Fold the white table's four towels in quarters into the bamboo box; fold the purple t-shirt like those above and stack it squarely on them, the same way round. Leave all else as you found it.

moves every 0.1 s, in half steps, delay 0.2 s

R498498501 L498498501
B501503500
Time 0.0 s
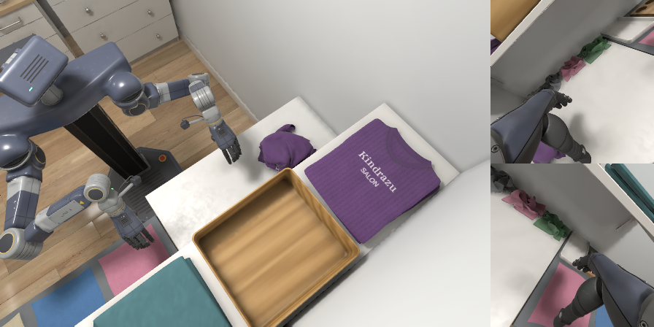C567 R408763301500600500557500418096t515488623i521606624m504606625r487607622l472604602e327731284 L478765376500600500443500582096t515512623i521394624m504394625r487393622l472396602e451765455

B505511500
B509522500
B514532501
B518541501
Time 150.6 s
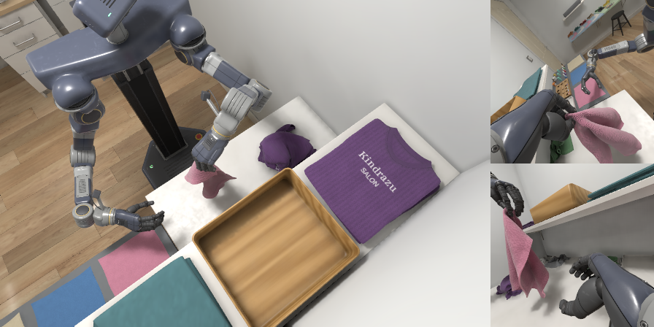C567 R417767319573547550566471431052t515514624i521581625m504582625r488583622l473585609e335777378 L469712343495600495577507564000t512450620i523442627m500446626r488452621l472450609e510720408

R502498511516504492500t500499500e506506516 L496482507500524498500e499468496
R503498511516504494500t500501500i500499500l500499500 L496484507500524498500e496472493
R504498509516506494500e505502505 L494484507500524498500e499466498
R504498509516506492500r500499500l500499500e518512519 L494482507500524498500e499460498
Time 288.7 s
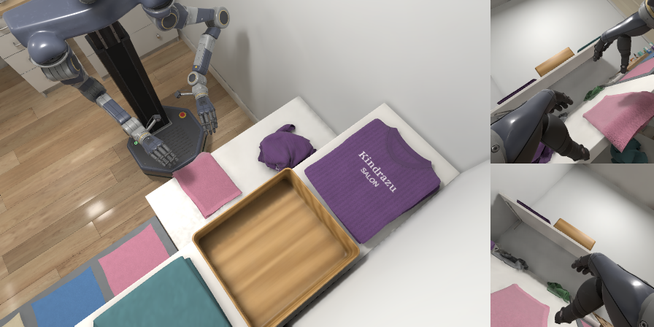C567 R425778373566547441534412467090t515494625i521599626m504599626r487600621l472600605e324780464 L458793414520568429482573566090t515506624i521401626m503401625r487400622l473403606e470753537

R460488529479498478500
R460488529479496478500e492486525
R460488527481496479500
R463490526482498481500
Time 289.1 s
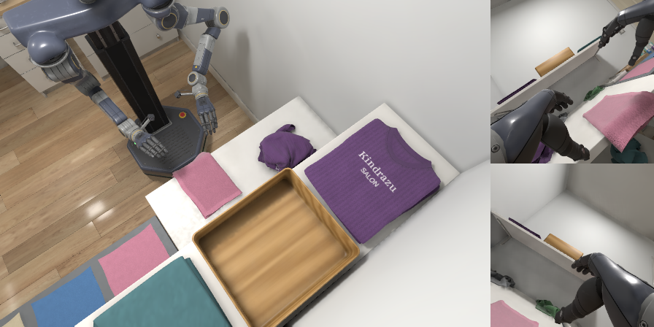C567 R416775379572526436519404482090t515494625i521599626m504599626r487600621l472600605e320776470 L458793414520568429482573566090t515506624i521401626m503401625r487400622l473403606e470753537

R468492523483498484500
R475494519487498486500
R483496512492500490500
R490496506495500495500
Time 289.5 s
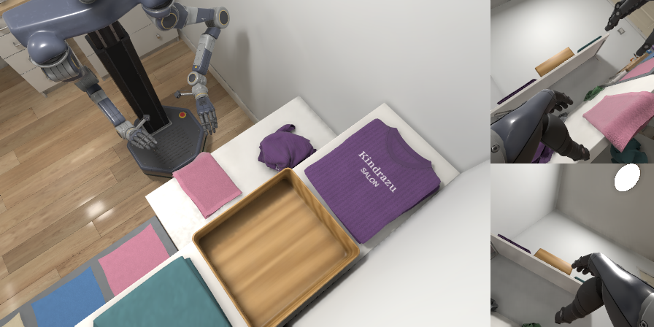C567 R408773384576508436506400495090t515494625i521599626m504599626r487600621l472600605e319775472 L458793414520568429482573566090t515506624i521401626m503401625r487400622l473403606e470753537

hold
hold
hold
Le508496494
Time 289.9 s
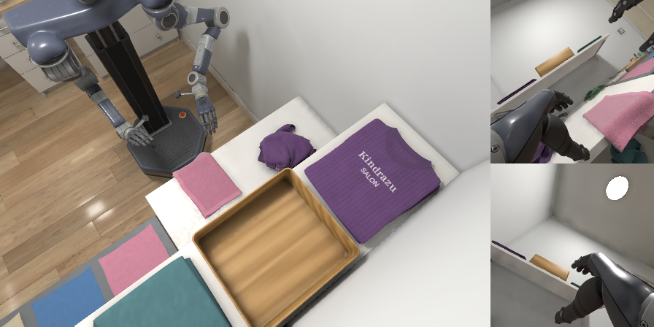C567 R407772385576503435503400498090t515494625i521599626m504599626r487600621l472600605e319775472 L458793414520568429482573566090t515506624i521401626m503401625r487400622l473403606e470753537

Le522488485
Le530482479
L500498498e526482480
L507496489502502500500e511494488
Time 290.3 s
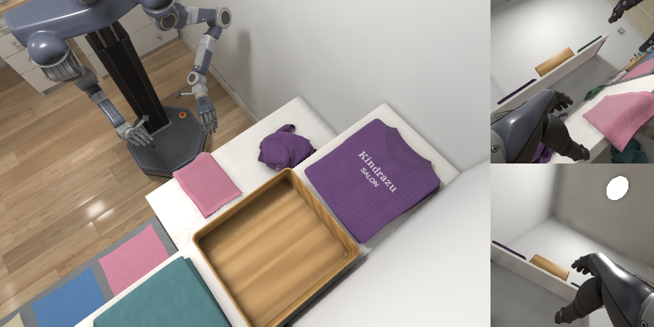C567 R407772385576503435503400498090t515494625i521599626m504599626r487600621l472600605e319775472 L458793414520568429482573566090t515506624i521401626m503401625r487400622l473403606e474750534

L514492475506504501500e507500489
L527486455512508501500e524490471
L542482438518510500500e548468446
L550478424522514503500e569438418
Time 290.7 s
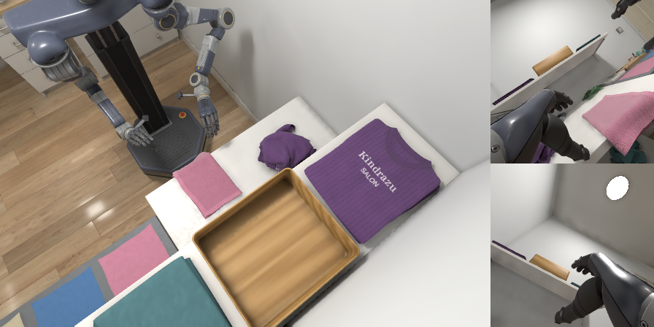C567 R407772386576503435503400498090t515494625i521599626m504599626r487600621l472600605e319775472 L462792409517572432484570570090t515506624i521401626m503401625r487400622l473403606e478748530

L551474418522516503500e576406399
L548470423522516501500e565386394
L539470433524516502500e545382402
L527472449524516504500e524392417
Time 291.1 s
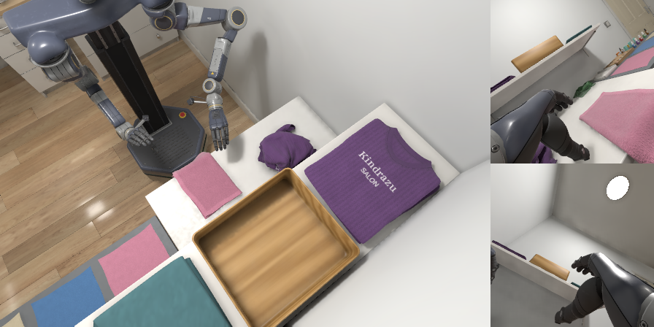C567 R407772385576503435503400498090t515494625i521599626m504599626r487600621l472600605e319775472 L472788394509581442490558581090t515506624i521401626m503401625r487400622l473403606e490736515

L517472465518514502500e509416438
L508474485502510500500e501478488
L500480500485504501500
L497482505475500502500
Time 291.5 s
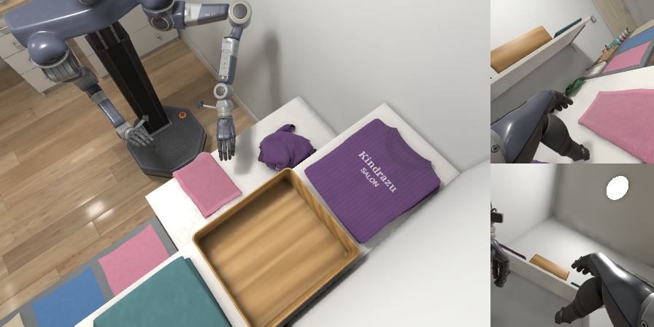C567 R407772385576503436503400498090t515494625i521599626m504599626r487600621l472600605e319775472 L477782384500589454500546589090t515506624i521401626m503401625r487400622l473403606e497713497

L495480505471500501500
L495480505469500501500
L493480504469500501500
L495480505471500499500
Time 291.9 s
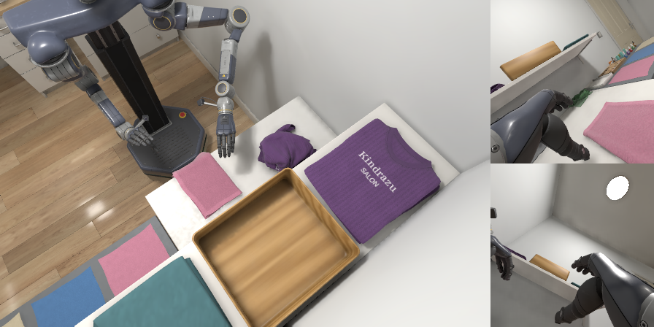C567 R407772386576503436503400498090t515494625i521599626m504599626r487600621l472600605e319775472 L477777384499577437500563577090t515506624i521401626m503401625r487400622l473403606e490738512

L495484505471500499500
L493488504471500501500
L491490504471500501500
L491492504471500501500
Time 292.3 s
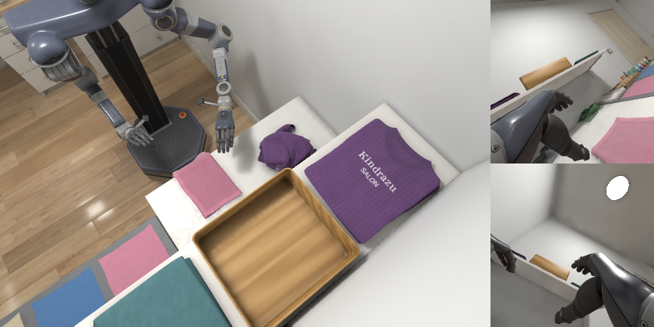C567 R407772386576503436503400498090t515494625i521599626m504599626r487600621l472600605e319775472 L476774385500563423500577563090t515506624i521401626m503401625r487400622l473403606e473761517

L488494505469498501500
L484500508471494499500e381550465
L478504513476490498500e379536464
L477504519482488498500e368524457
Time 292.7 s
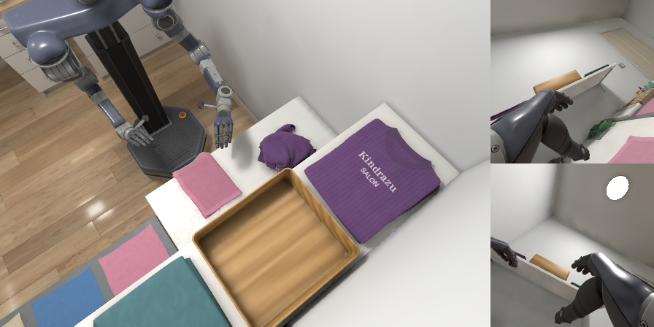C567 R407772385576503435503400498090t515494625i521599626m504599626r487600621l472600605e319775472 L475772385501544410500590544090t515506624i521401626m503401625r487400622l473403606e446780512

L476498521484488496500
L474494520486490497500e348490405
L465498526486490499500e356468405
L454504538485488501500e372454434
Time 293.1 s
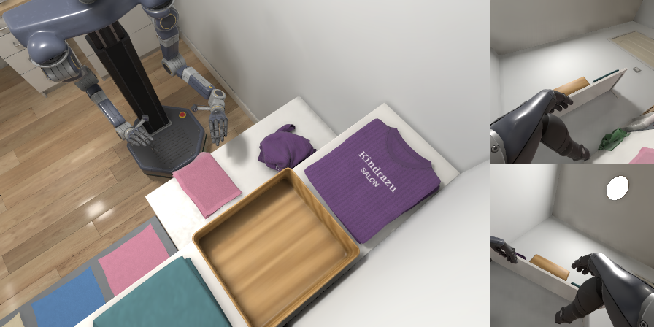C567 R407772385576503435503400498090t515494625i521599626m504599626r487600621l472600605e319775472 L470771390512529405499596529090t515506624i521401626m503401625r487400622l473403606e408784494

L442504552482484498500e385446464
L433504564480482497500e396438481
L429504569480484497500e410438490
L435502564482486498500e429444497
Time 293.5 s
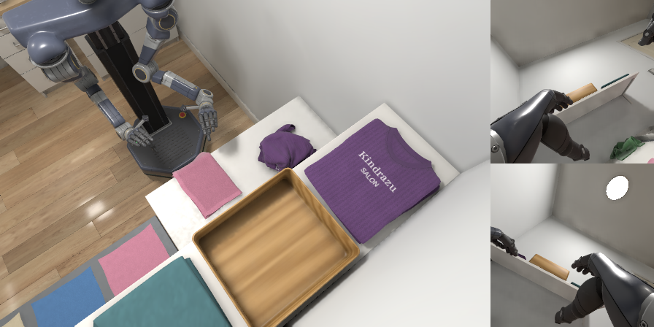C567 R407772385576503435503400498090t515494625i521599626m504599626r487600621l472600605e319775472 L460772398523518404498598518090t515506624i521401626m503401625r487400622l473403606e387776484

L448500553484488498500e450456502
L464500537490492498500e470472505
L480500522494496499500e484488504
hold
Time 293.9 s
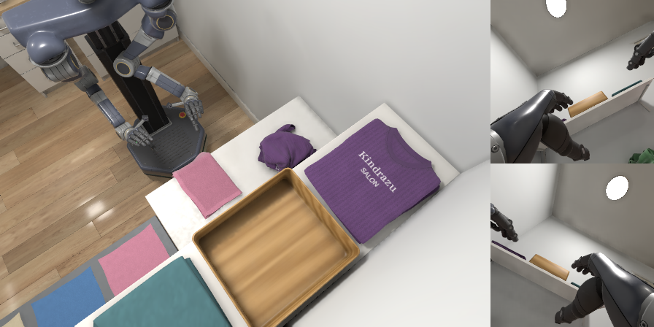C567 R407772385576503436503400498090t515494625i521599626m504599626r487600621l472600605e319775472 L447772411534505406498600505090t515506624i521401626m503401625r487400622l473403606e370763482

hold
hold
L500500502
R500502502
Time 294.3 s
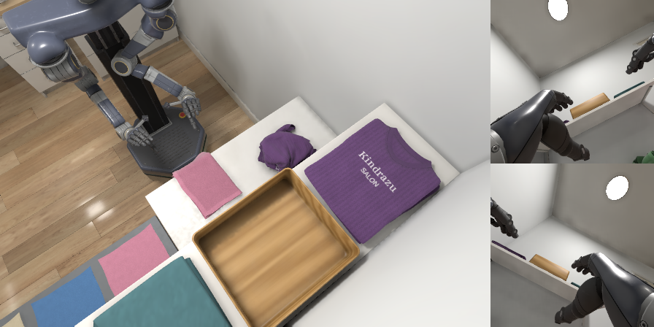C567 R407772385576503436503400498090t515494625i521599626m504599626r487600621l472600605e319775472 L446772412534504406499600504090t515506624i521401626m503401625r487400622l473403606e368761482

R500508502e500508500 L500508502e500508500
R500516502e500518500 L500518502e500518500
R500528502e500530500 L500528502e500530500
R500538502e500538500 L500538500e500538500
R500546500e502542499 L500546500e502544500
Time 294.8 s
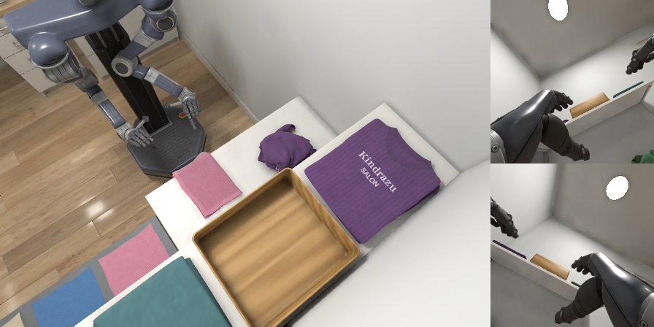C567 R407775385576503436503400498090t515494625i521599626m504599626r487600621l472600605e319779472 L446775413534504406499600504090t515506624i521401626m503401625r487400622l473403606e368765482

R500550500e503542497 L501550502e504546501
R500544502e500542498 L500546502e502542500
R500538502e500540500 L500540502e500540500
R500538502e500540500 L500538502e500540500
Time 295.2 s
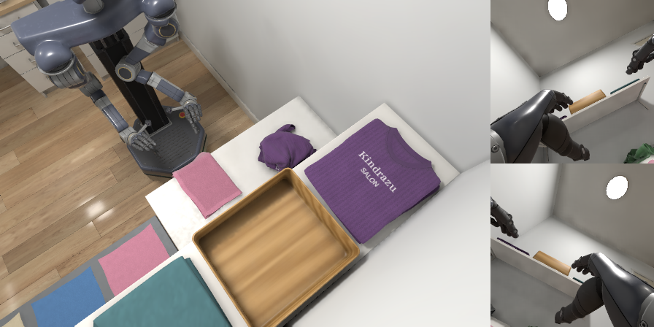C567 R407786385576503436503400498090t515494625i521599626m504599626r487600621l472600605e319788472 L446786413534504406499600504090t515506624i521401626m503401625r487400622l473403606e369775483

R500540502e500540500 L500538502e500540500
R500538502e500540500 L500538500e500540500
R500538502e500540500 L500538500e500540500
R500540502e500540500 L500540502e500540500
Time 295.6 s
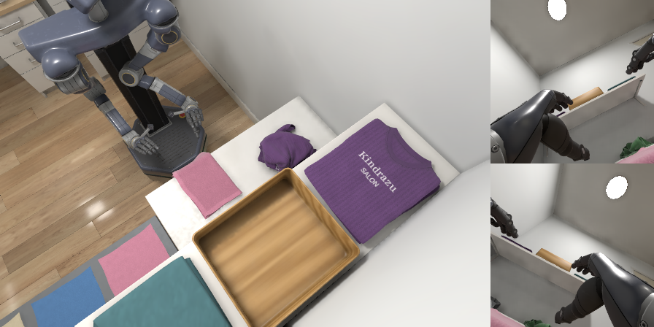C567 R407795385576503436503400498090t515494625i521599626m504599626r487600621l472600605e319797472 L446794413534504406499600503090t515506624i521401626m503401625r487400622l473403606e369784483

R500538502e500540500 L500538502e500540500
R500536500e500540500 L500538502e500540500
R500538500e500540500 L500538502e500540500
R500540502e500540498 L500540502e500540500
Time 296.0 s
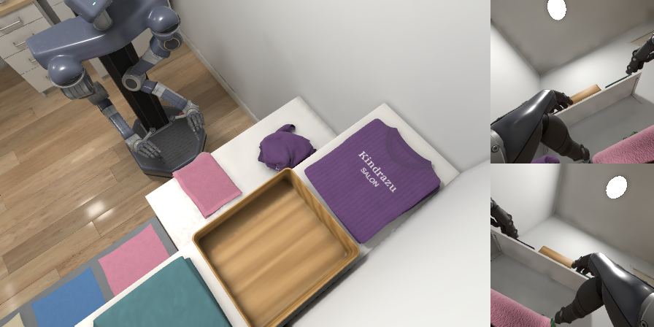C567 R407803385576503435503400498090t515494625i521599626m504599626r487600621l472600605e319806472 L446803413534504406499600503090t515506624i521401626m503401625r487400622l473403606e369793483

R500538502e500540500 L500538500e500540500
R500540502e500540500 L500540500e500540500
R500540502e500540500 L500540502e500540500
R500540500e500540500 L501538502e500540500
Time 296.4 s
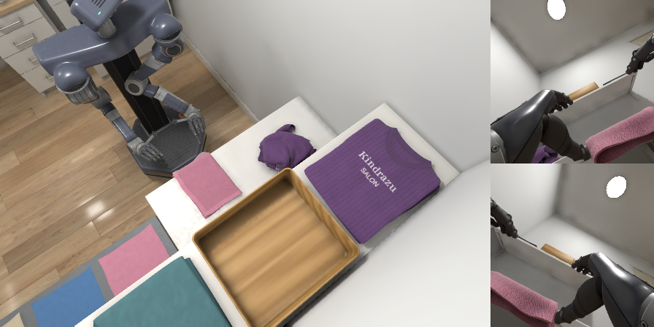C567 R407811385576503436503400498090t515494625i521599626m504599626r487600621l472600605e319813472 L446811412534504406499600504090t515506624i521401626m503401625r487400622l473403606e369800483

R500534500e500540500 L500534502e498538500
R500526502e499538504 L500526502e494534499
R500514502e499524504 L500516502e496522499
R500504502
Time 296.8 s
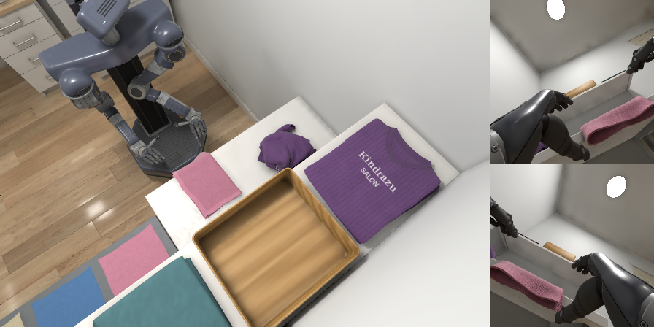C567 R407821385576503436503400498090t515494625i521599626m504599626r487600621l472600605e319824472 L446821413534504406499600504090t515506624i521401626m503401625r487400622l473403606e369810482

hold
L500500500
hold
hold
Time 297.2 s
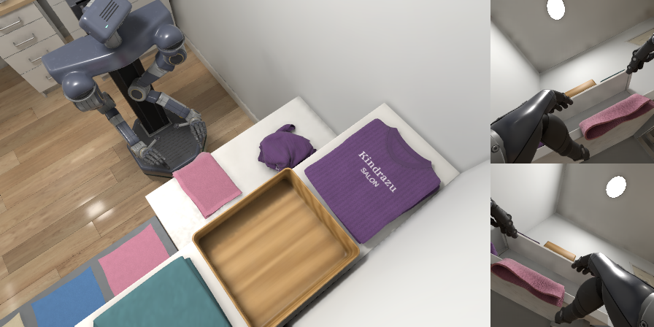C567 R407822386576503436503400498090t515494625i521599626m504599626r487600621l472600605e319825472 L446822413534504406499600504090t515506624i521401626m503401625r487400622l473403606e368811482

R505500497 L501500496
R510500492 L502500490
R518500486 L507500479
R526498478 L512500468
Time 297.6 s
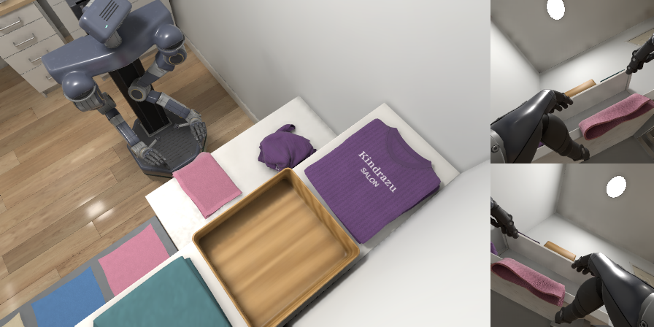C567 R407822385576503436503400498090t515494625i521599626m504599626r487600621l472600605e319825472 L446822412534504406499600503090t515506624i521401626m503401625r487400622l473403606e369811482

R532498471 L512500458e516512483
R537498468 L513500454e519512480
R539498468 L515500454e521512481
R537498468 L515498456e521512481
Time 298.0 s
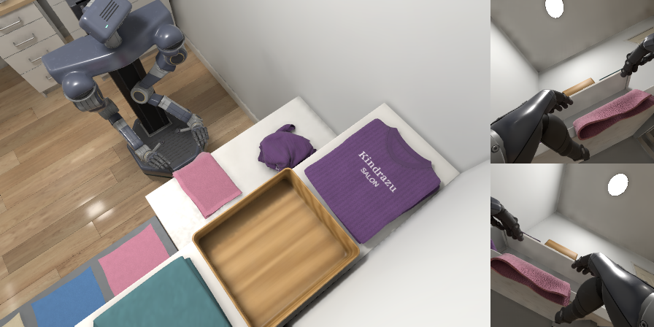C567 R415822378576503436503400498090t515494625i521599626m504599626r487600621l472600605e324830464 L449822402534504406499600504090t515506624i521401626m503401625r487400622l473403606e373814479

R532498471 L514498460e519510482
R528498478 L511498466e518508484
R520498484 L506498475e514506487
R511498490t500502500i500498500m500498500r500498500l500498501 L503498486t500497500i500502500m501502500r500502500l499499500
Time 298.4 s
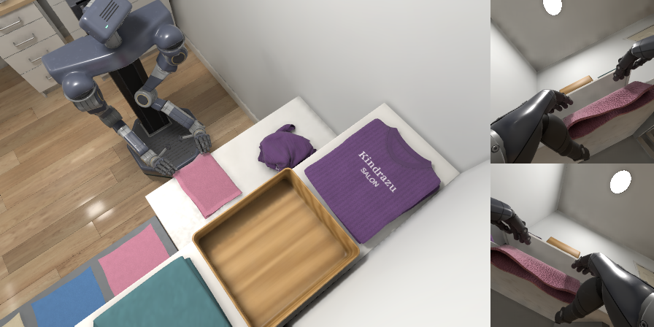C567 R422821372576503436503400498090t515494625i521599626m504599626r487600621l472600605e327833455 L452822393534504406499600504090t515506624i521401626m503401625r487400622l473403606e377817475

R505496497t500505501m500499500 L501498496t500493501
R501494502t500502500m500498500r500496500l500498501 L500494500t500496500i500502500m500503500r500502500l500501501
R500492502t500502500m500499500l500498501 L500492502t500496501i500501500m500501500r500503500l500502501
R500492502t500508501i500497501m500498500r500496500l500497501 L500492502t500491501i500505501m500503500r500505500l500504502
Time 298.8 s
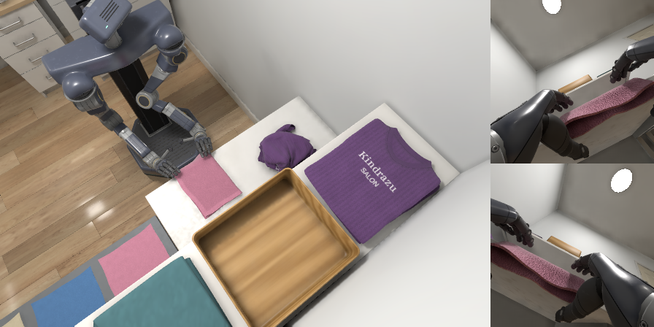C567 R424821370576503436503400498086t515497625i521597626m504598626r487598621l472598606e328834453 L453821391534504406499600504084t515502625i521403626m504402625r487402622l472402606e378817474

R500492502t500503500i500497500m500496500r500497500l500497501 L500494502t500498500i500504500m500505500l500502501
R500494502t500502499m500496499r500495500l500497501 L500494502t500500499m500505500r500504500l500503501
R500494502i500499499m500495500l500497501 L500492502t500501499i500502499m500505500r500503500
R500492502t500502499i500498499m500495500r500495500l500496502 L500492502t500498500i500503500m500505500r500504500l500503501
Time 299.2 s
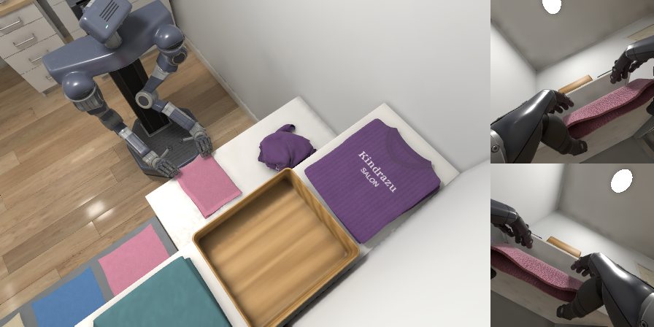C567 R424819370576503436503400498077t515502625i521594626m504594625r487593621l472594607e328833453 L453820391534504406499600504074t515497625i521408626m504407625r487407622l472407608e377817475

R500492502t500505500i500497500m500495500 L500492502t500496500i500504500r500504500
R500494502t500504500i500495500 L500494502i500502500m500501500r500505500l500504501
R500496502t500504500i500498500m500499500r500496500l500496501 Lt500490500i500505500m500502500r500504500l500504501
Rt500510500i500495500m500498500r500496500l500496500 L500498502t500498500i500501500m500501500r500503500
